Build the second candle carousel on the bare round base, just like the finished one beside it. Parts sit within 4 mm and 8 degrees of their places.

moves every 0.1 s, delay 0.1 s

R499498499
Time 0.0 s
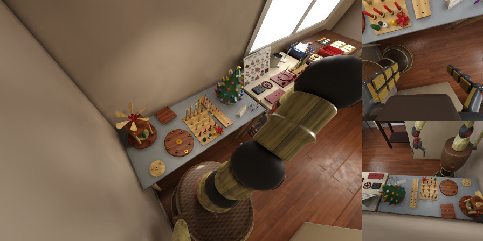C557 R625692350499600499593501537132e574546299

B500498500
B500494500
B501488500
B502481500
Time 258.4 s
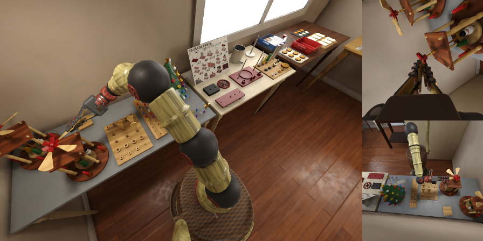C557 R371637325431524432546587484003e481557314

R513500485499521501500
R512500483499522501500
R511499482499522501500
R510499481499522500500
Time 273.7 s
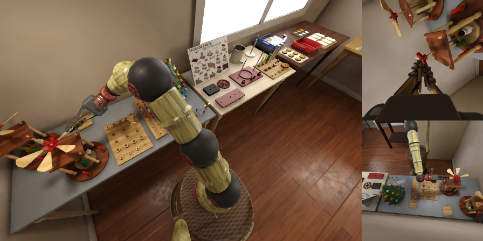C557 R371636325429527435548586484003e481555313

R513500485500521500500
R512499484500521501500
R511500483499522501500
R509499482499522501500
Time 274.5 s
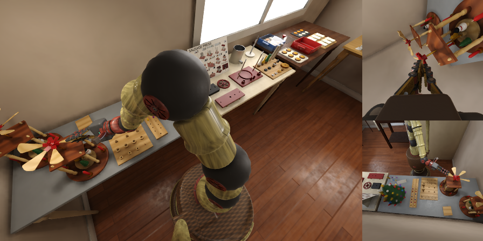C557 R377637313404525485529587461003e498537288

R502499494500507500500
R502498497500503500500
hold
hold
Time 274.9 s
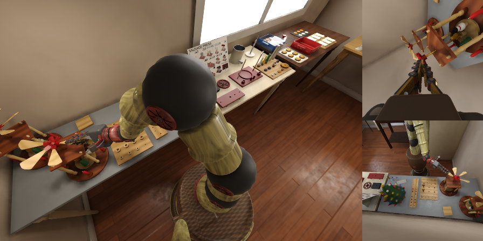C557 R378638310403524497523587457003e499535283

hold
hold
hold
hold
R501498500500500500528
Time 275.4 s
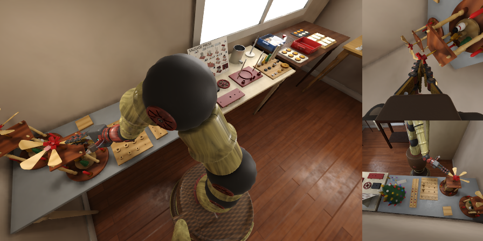C557 R378637310403524497523587457003e500535282

hold
hold
hold
hold
hold
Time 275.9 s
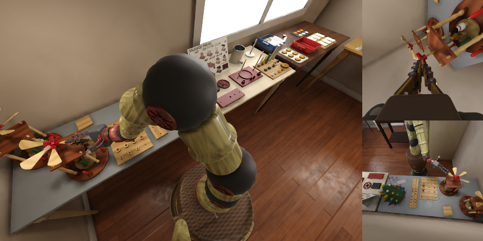C557 R378637310403524497523587457007e499535283

hold
hold
hold
hold
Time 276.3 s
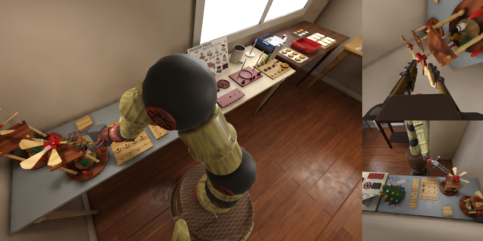C557 R378637310403524497523587457034e499535283

R505497499
R510496499
R518494500
R526493501500500500486
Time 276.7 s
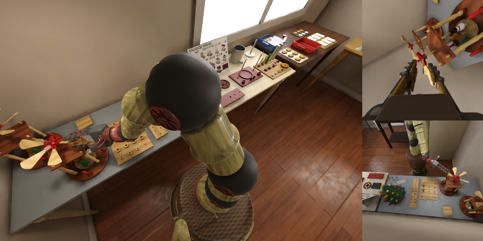C557 R380637310403524497523587457034e501535282

R535490503500500499500
R541490505498500496500
R539493511495500491500
R533499517492501484500
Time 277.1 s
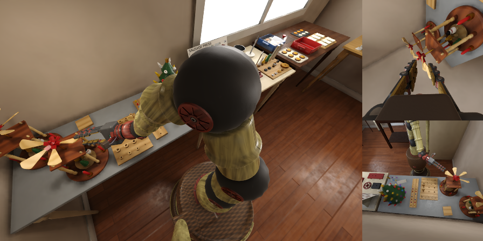C557 R394634312404528496526585455032e511531279

R526504524492502480500
R522508528493503478500
R521512531494505478500
R521514532495506479500
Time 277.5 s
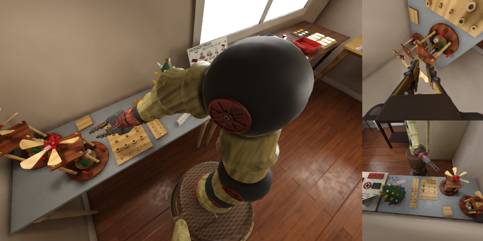C557 R404637321415552494546570446020e520527276

R520516532496507480500
R519517532497507481500
R517518532497506481500
R517519531497506481500
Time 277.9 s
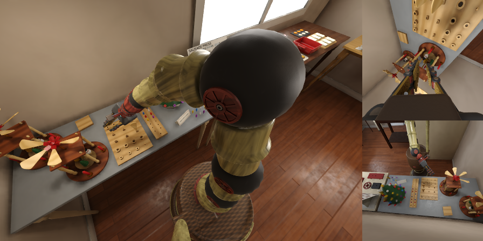C557 R412644333431573497558552437020e519527279

R516519532496506480500
R514519531496506479500
R513519531496507478500
R511520529497508476500
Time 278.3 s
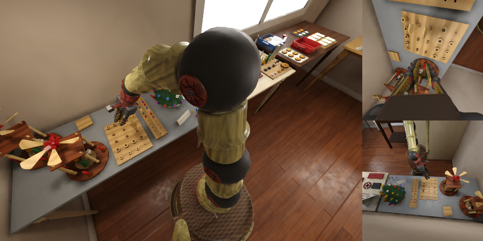C557 R418651345451587496564533431020e512530287

R510519526498510475500
R508520523500512475500
R506522519501512477500
R504525513502510481500
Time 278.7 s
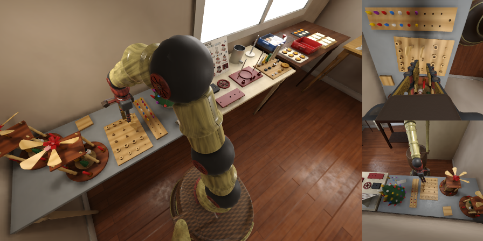C557 R422660355482598497561509421020e500536296

R502527506502506488500
R501525501501503495500
R501518499
R501510499
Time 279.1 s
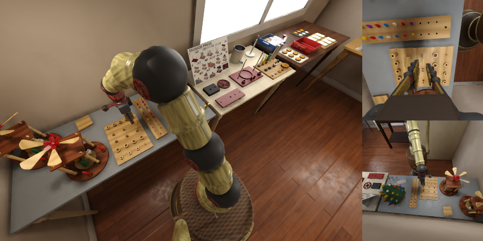C557 R423671359500600499554499416020e490543302

hold
hold
R501498500
hold
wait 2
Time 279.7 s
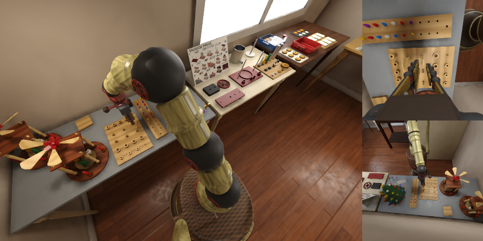C557 R423674359500600499554499416020e489544303

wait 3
R501501499
R501504499
R501510499
R500516500
